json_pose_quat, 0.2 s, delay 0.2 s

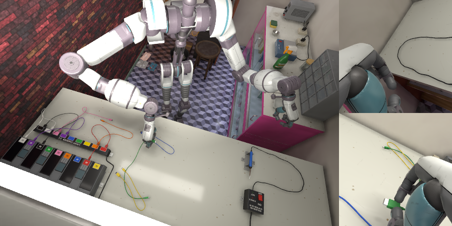R 546 -313 83, 9 9 -99, 83 -56 3, 2, tips 24 42 133, 27 73 135, 8 56 79. L 621 482 204, 0 1 -100, -94 -34 -1, 2, tips 24 -42 133, 27 -75 135, 9 -54 93. Base. Camera 931 -333 1102, -48 15 -86, 22 98 5
{"right": {"position": [0.546, -0.313, 0.083], "rotation": [0.018, -0.881, -0.470, -0.061], "gripper": 0.002, "thumb": [0.024, 0.042, 0.133], "index": [0.027, 0.073, 0.135], "middle": [0.008, 0.056, 0.079]}, "left": {"position": [0.621, 0.482, 0.204], "rotation": [0.006, -0.820, 0.572, 0.002], "gripper": 0.002, "thumb": [0.024, -0.042, 0.133], "index": [0.027, -0.075, 0.135], "middle": [0.009, -0.054, 0.093]}, "base": [0.000, 0.000, 0.000]}

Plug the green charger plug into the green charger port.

{"right": {"position": [0.491, -0.401, 0.094], "rotation": [0.004, -0.953, -0.296, -0.060], "gripper": 0.000, "thumb": [0.025, 0.052, 0.128], "index": [0.029, 0.063, 0.130], "middle": [0.009, 0.056, 0.079]}, "left": {"position": [0.621, 0.482, 0.203], "rotation": [0.006, -0.820, 0.572, 0.003], "gripper": 0.003, "index": [0.026, -0.075, 0.135]}}
